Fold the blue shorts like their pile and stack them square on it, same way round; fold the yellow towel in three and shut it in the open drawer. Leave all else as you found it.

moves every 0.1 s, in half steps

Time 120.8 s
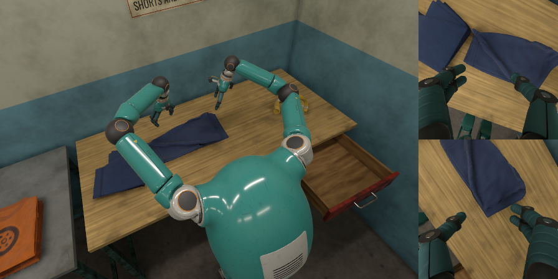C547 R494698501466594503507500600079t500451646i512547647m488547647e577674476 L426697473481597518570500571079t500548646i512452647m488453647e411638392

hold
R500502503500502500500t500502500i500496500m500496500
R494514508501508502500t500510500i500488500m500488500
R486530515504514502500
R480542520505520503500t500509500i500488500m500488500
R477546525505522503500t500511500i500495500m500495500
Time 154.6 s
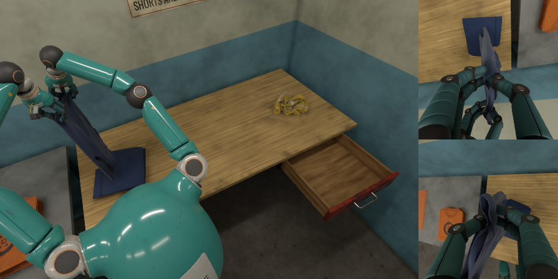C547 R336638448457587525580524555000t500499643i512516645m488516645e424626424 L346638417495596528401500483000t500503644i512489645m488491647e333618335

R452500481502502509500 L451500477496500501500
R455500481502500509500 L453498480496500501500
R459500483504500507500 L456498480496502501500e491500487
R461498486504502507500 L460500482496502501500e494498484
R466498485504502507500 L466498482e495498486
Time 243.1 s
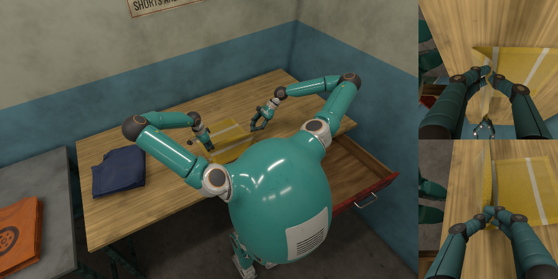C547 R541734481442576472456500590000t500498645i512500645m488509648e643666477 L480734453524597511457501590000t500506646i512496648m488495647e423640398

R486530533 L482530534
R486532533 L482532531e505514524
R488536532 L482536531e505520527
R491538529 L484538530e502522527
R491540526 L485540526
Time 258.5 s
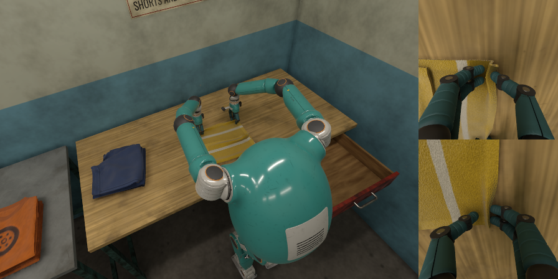C547 R518763533500600499466500594019t500474645i512511647m488509647e578680495 L463763511500600500465500594009t500512646i512486647m488486647e456680440

Ri500495500m500494500 Lt500494499i500506499m500507499
Ri500495500m500494500 Lt500494499i500507499m500508499
Ri500495500m500494500 Lt500498499i500507499m500508499
Ri500495500 Lm500503499
Rm500498499 Li500507499
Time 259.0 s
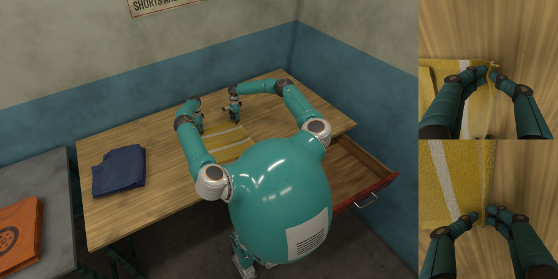C547 R518763533500600500466500594012t500474645i512504647m488502648e578680495 L463762511500600500465500594004t500511646i512491648m488489648e456680440

Rt500508499i500493497m500492496 Li500507499
Rt500517495i500488493m500486492 Li500508499
Rt500524491i500484490m500482489 Lt500494498i500505498m500506498
Ri500486492m500485492 Lt500485493i500512494m500512495
Lt500477488i500518490m500519491
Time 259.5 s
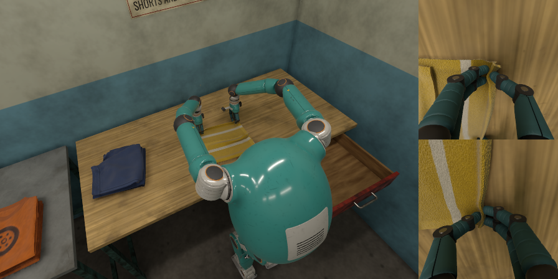C547 R518763532500600500466500594000t500480643i512498644m488497645e578680495 L463762511500600500465500594001t500510646i512494648m488491647e456680440

Lt500476486i500519489m500520490
Lm500518491
hold
Li500518491
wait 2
R502490496 L499492496
R503476492502502499500 L499478493497502500500
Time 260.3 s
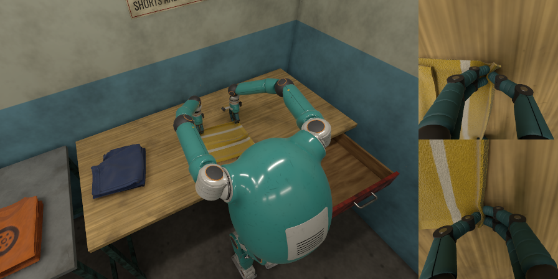C547 R518762532500600500466500594000t500480643i512498644m488497645e578679496 L463762511500600500465500594000t500508645i512495647m488493646e455679440

R506464489502504499500 L501466492500504500500t500478488e492464497
R507458486500504500500 L504460489500504500500
R509458479 L506458482
R509464471500502500500 L506464476499502498500
R508464469 L507464475
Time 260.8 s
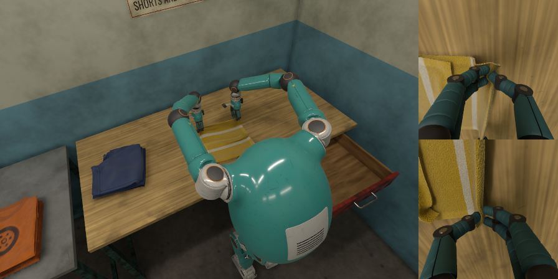C547 R520752527500600501468499595000t500480643i512498644m488497645e584671496 L464752507500600500468500595000t500508645i512495646m488493646e451669437

R508466469e521466497 L509468474
R508472472 L507472475
R507478478 L504476480
R505486488 L502486490
hold
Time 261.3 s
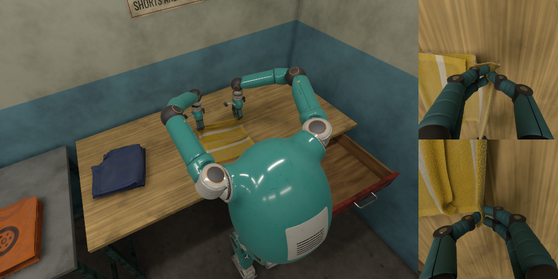C547 R522744521500600501468499595000t500480643i512498644m488497645e589664495 L466745501500600500468500595000t500508645i512495646m488493646e447660434

R500502500 L499502498
hold
hold
hold
B496500500
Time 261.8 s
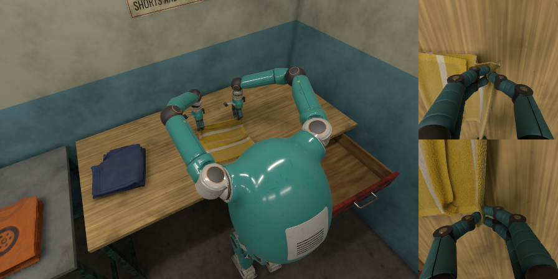C547 R522745520500600500468500595000t500480643i512498644m488497645e589665495 L466745501500600500468500595000t500508645i512495646m488493646e447661434

B483501500
B468503500
B455504500
B451504500
B455503500
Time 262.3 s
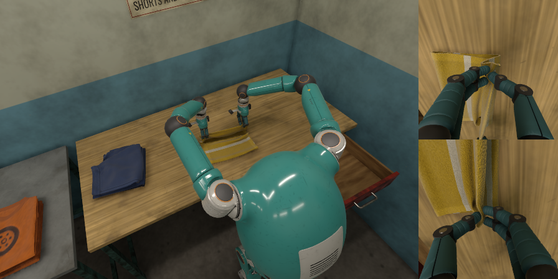C547 R529744501500600501468499595000t500480643i512498644m488497645e595665479 L473744482500600500468500595000t500508645i512495646m488494646e453661417

B468502500
B485501500
hold
hold
hold
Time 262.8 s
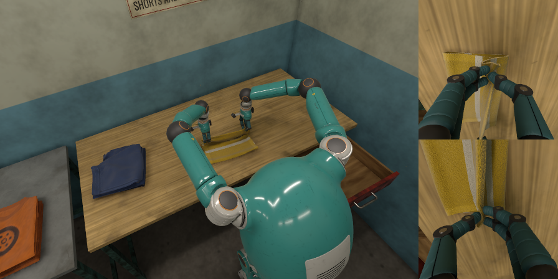C547 R531745497500600500468500595000t500480643i512498644m488497645e598665471 L475745477500600499468501595000t500508645i512495646m488494646e456661409

hold
hold
hold
hold
R503504492507500502500 L502504493505500503500
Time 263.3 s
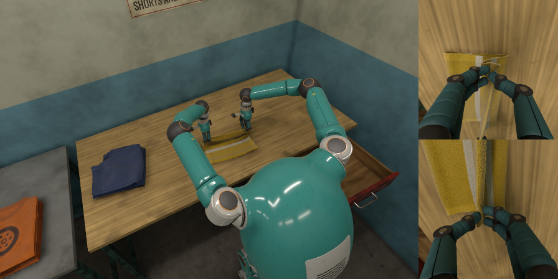C547 R531745496500600501468499595000t500480643i512498644m488497645e598665471 L475745477500600500468500595000t500508645i512495646m488494646e456661409

R507508481511500504500 L506508482512500505500
R508510472515500505500 L509510474517500504500
R508514469517500507500 L510514472518500506500
R509516468519500507500 L509518471519500507500
R511518467521498509500 L511520470522500507500
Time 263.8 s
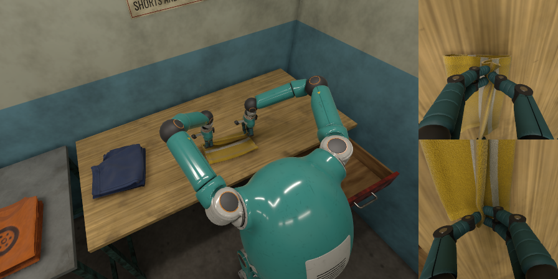C547 R534748489496599515469484594000t500480643i512498644m488497645e604662470 L477748471495599515469484594000t500508645i512495646m488494646e452653404

R511522470521498509500 L511524470522500507500
R509526474521500509500 L509528474519500507500e502482493
R507528478519500507500e498504501 L509530477519500507500e495502497
R506528479518500506500i500487493 L506528479519500507500e485512495
R504522480517500504500 L504524480517500507500e485520498
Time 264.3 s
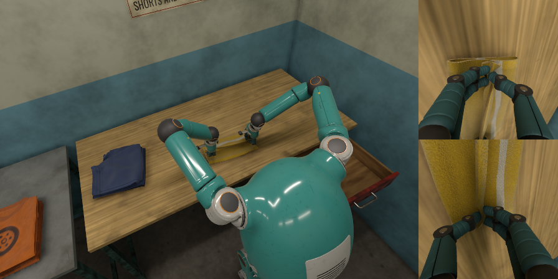C547 R536755483488593535471463588000t500481643i512498644m488497645e606662470 L479756463488593535471463588000t500508645i512495646m488494645e451650402

R504518483514500504500 L504518486514500504500e485522498
R502512490508500503500 L505512493508500501500e492514499
hold
hold
hold
R502500499t500516494i500491495m500490494 L499500498t500482490i500514492m500513494
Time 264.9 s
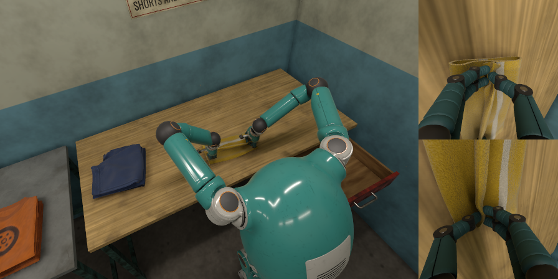C547 R536757481487591540471458586000t500481643i512498644m488497645e605664471 L480758462487591540471458586000t500508645i512495646m488494645e449653401

R503498497497500500500t500506498i500506500m500506499 L500498497497500500500t500497496i500499497m500499498
R502498496496500498500t500495501i500518501m500524501 L500496497t500514500i500483500m500484501
R502498496496500498500t500490502i500524502m500529502 L502496499497500500500t500521501i500478500m500480501
R502498496496500498500t500488503i500524502m500527502 L502498496496500498500t500522502i500477501m500479502
R502496496496500498500t500493501i500517501m500515500 L502498496496500498500t500512501i500488501m500488501
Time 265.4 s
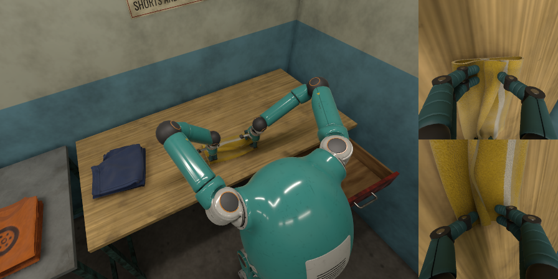C547 R537757480488592537471461587030t500473645i512519646m488522647e606664470 L480757461488592538471460587031t500525645i512477646m488477646e449652401

R502496496496500498500m500506500 L502496496496500498500t500504500m500495500
R502498496496500498500i500503500 L502496496494498500500
R502498496494500500500i500501500 L500496497
R502496496 L500498497496500498500
R502496496497500500500 L500498497
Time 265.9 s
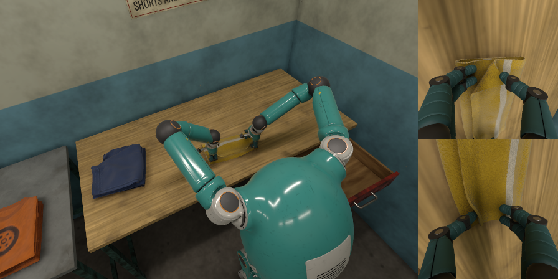C547 R537756478489594533471465589040t500471645i512528646m488528647e607663470 L481757460489594533470465589040t500529645i512472647m488472646e449651401

R500498494496500498500 L502498499497500500500
L502498499
hold
hold
R502494493496500498500t500496500i500505500m500504500 L500492497496500498500t500504500i500496500m500496500
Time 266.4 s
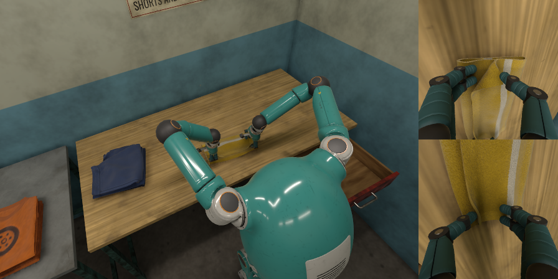C547 R538756478489594532470466589040t500471645i512528646m488528647e607662470 L481756460488594532470466589040t500529645i512472647m488472646e450651401

R505486485493500498500 L500484494493500495500
R509482479492500497500 L502480493492500497500t500504500m500496500
R509482479490500495500 L502480493492500497500
R502480490488500495500 L503476497490500495500
R495476504488500495500 L500474503488500495500
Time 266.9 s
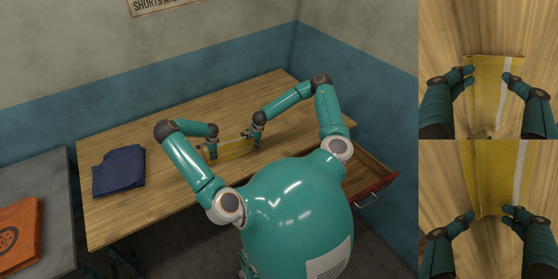C547 R539751474493597522469476592048t500467645i512532646m488532647e608659469 L481750458492597524469475592048t500533645i512468647m488468646e448648399

R489472518488500495500 L498476515486500496500
R485472526488500495500 L495476525486500496500
R482472531486500496500 L494476529488500495500
R481472533486500496500e483492499 L494476532488500495500
R481476533488500495500 L494476532486500496500
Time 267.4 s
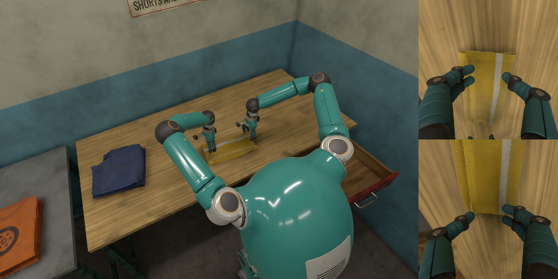C547 R535744480496599511468488594048t500467645i512532646m488532647e606657469 L480744464496599513468487594048t500533645i512468647m488468646e449650400

R481482536488500495500 L494478532486500496500
R481496536486500496500 L492492533486500496500
R478508535489500496500 L491506535488500495500
R478514535489500496500 L491512535488500495500
R479512534489500496500 L489510533489500496500
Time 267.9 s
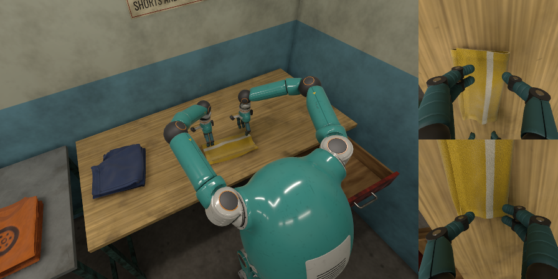C547 R528743490500600498468502595048t500467645i512532646m488532647e597662470 L478743474501600499468502595048t500533645i512468647m488468646e454659407

R482512531490500495500 L492510531490500498500
R484510530492502497500 L492510528490500498500
R485510526493500498500 L495508525492500497500
R487508522495500497500 L494508521493500498500
R492504512 L496506511
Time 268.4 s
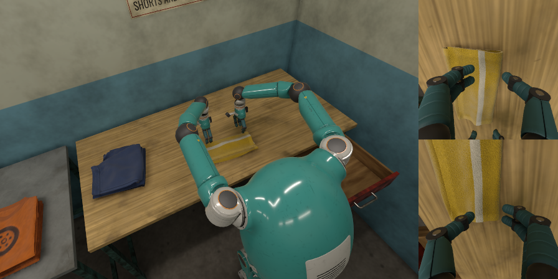C547 R524745497504599490468510594048t500467645i512532646m488532647e588669470 L477745481504599490468511594048t500533645i512468647m488468646e463669414

hold
L500498500500500500500
hold
hold
R500512503498500501500m500499500 L503512503i500501500
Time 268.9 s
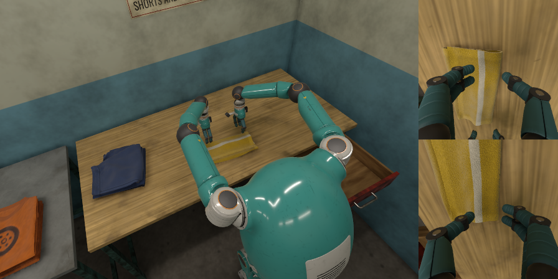C547 R524746497503600491468510594048t500467645i512532646m488532647e587669470 L477745481504599490468511594048t500533645i512468647m488468646e464670414

R498522501t500504500i500497500m500497500 L505522503t500496500i500504500m500503500
R498530501t500500501i500500501m500499500 L510530505t500500501i500501500m500500501
R498532501t500503500i500497500m500497500e490512501 L509532508t500496500i500503500m500503500
R498538501t500499500i500499500m500501500 L509536508t500501500i500499500m500501500
R498538501i500499500 L508538506m500500499
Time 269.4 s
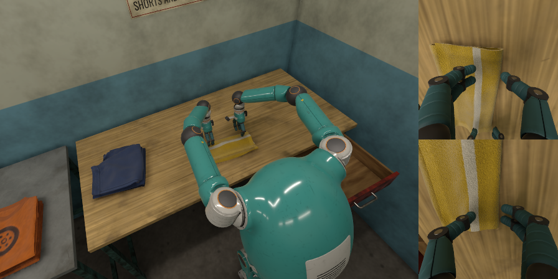C547 R524755497503599490468511594044t500469645i512530647m488530647e585673470 L479754482504599490468511594044t500531646i512470647m488470647e467676416

R500536503i500501500 L504536505m500499500
R500534500 L501536502
R499530498 L500532500
R500524500 L500526500
R500516500 L500516500
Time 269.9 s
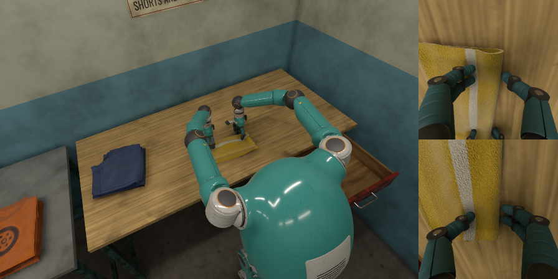C547 R524762497503599490468511594047t500468645i512531647m488531647e584678470 L479762483504599490468511594046t500532645i512470647m488469647e469682417

hold
Li500499500
R500508500500500500500t500500501
hold
Rt500503501i500496500m500496500 Lt500496500i500504500m500504500
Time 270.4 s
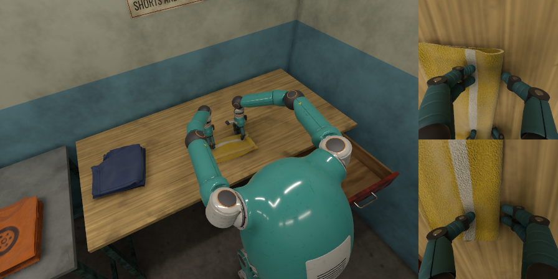C547 R524762497503599489468511594046t500468645i512531647m488531647e583679470 L479762483504599490468511594046t500532645i512470646m488469647e470683417

Rt500504501i500495500m500495500 L500504500501502502500t500495500m500505500
Rt500505500i500495500m500495500 Lt500495500i500505500
Rt500505500i500495500m500495500 Lt500495500m500505500
Rt500501500i500495500m500495500 Lt500495500i500505500m500505500
Ri500495500m500495500 Lt500495500m500505500
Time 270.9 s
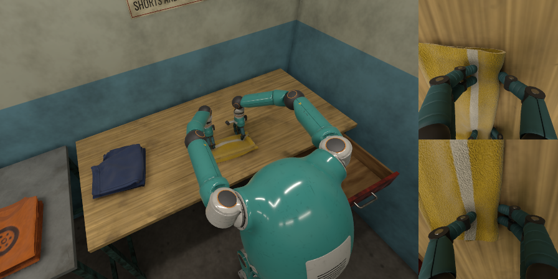C547 R524762497503599489468512594037t500470646i512524647m488524647e583679470 L480762482503599490469511595035t500525646i512473646m488472647e470682417

Ri500495500m500495500 Lt500495500i500505500m500505500
Ri500495500m500495500 Lt500495500i500505500m500505500
Rt500501500i500495500m500495500 Lt500495500m500505500
Ri500495500m500495500 Lt500495500i500505500m500506500
Rt500501500i500494500m500495500 Lt500494500i500505500
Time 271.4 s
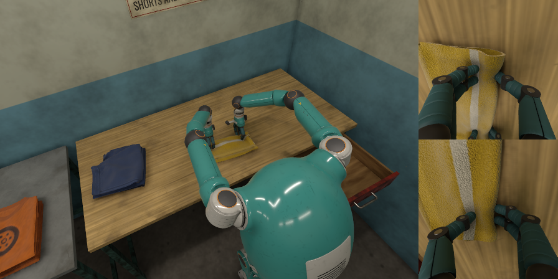C547 R524762497503599489468511594032t500469645i512518647m488517647e583679470 L480762482504599490469511595026t500519646i512476647m488475647e469682417

Rt500501500i500494500m500495500 Lt500494500i500505500m500506500
Rt500500501i500494500m500495500 Lt500494500i500506500m500507500
Ri500493499m500494500 Lt500494500i500506500
Ri500493499m500494500 Lt500494499m500507499
Ri500493499m500494500 Lt500493499i500507499m500503499
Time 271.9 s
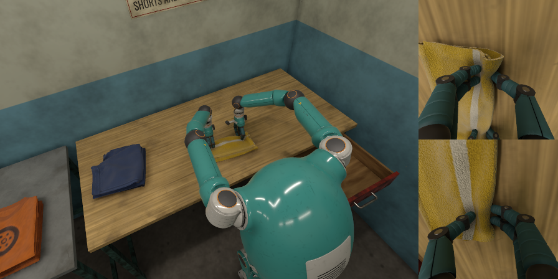C547 R524762497503599489468511594025t500468646i512511647m488510647e583679470 L480762482504599490469511595016t500512646i512480647m488479647e469682417

Ri500494500m500494500 Lt500493499
Ri500495500m500494500 Li500507499
Ri500494500m500494500 Lt500495497i500505498m500506498
Ri500494500m500494500 Lt500487493i500513496m500514496
Rt500500499i500494499m500495499 Lt500479488i500519493m500520493
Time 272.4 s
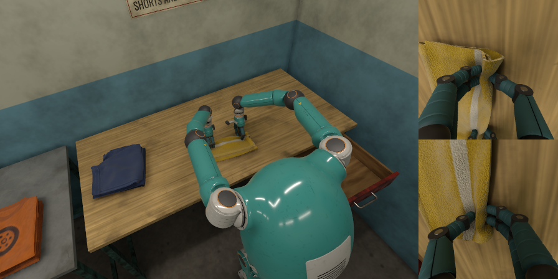C547 R524762497503599489468511594017t500468646i512503647m488503648e583679470 L480762482503599490469511595009t500508645i512483646m488481646e469682417

Rt500511497i500494496m500493496 Lt500478487i500520492m500520493
Rt500520494i500488493m500487492 Lt500479488
Rt500527492i500485491m500483490 Li500518493
Rm500485492
Rt500521493
Rm500485492
Rt500521493i500488494
hold
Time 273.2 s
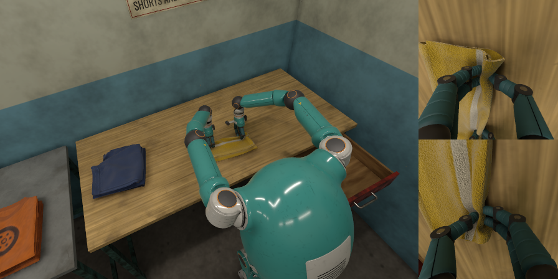C547 R524762497503599489469511594005t500475644i512497644m488498645e583679470 L480762482503599490469510595007t500507644i512484646m488483646e469682417

hold
R503494500t500521492i500487493m500485492 L499492498
R503480497 L502476496500498500500
R506468495t500521492 L503464492
R506458492502500499500e513464499 L505458488
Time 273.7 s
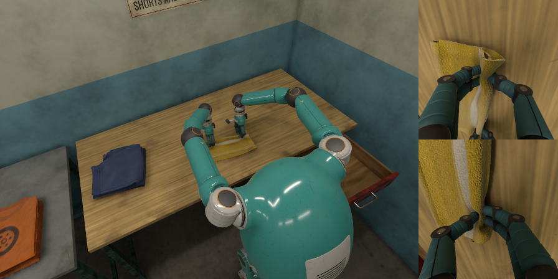C547 R524757496503599490469511594004t500476644i512497644m488498645e586676471 L480756481503599490468510594006t500507644i512484646m488483646e467678416

R505454488502500499500 L507452486e486452491
R507452486 L507452483
R510454481504500502500 L510454478503498500500
R512458474507498502500 L513460470505498503500
R512458471507496502500 L514458467507498502500
